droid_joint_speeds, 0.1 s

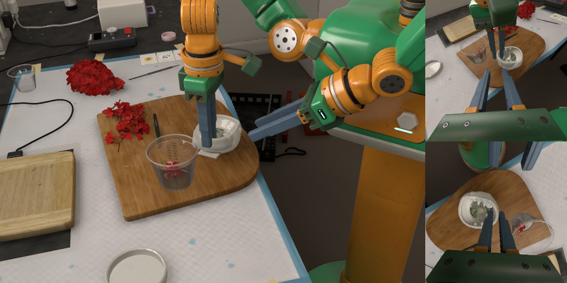R joints 20 132 -13 138 126 -69 107, 220 -273 62, 0 0 -100, 98 21 0, 11. L joints 159 -10 -117 135 -11 -27 -11, 208 -176 105, 17 -80 -57, -98 -20 0, 26. Torso joints 602. Camera 772 130 551, -66 -47 -59, -55 84 -6

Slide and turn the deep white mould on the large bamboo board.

[-0.06, -0.01, 0.03, -0.03, 0.01, -0.01, 0.00, 0.88, 0.00, 0.00, 0.00, 0.00, 0.00, 0.00, 0.00, 0.68, 0.000]
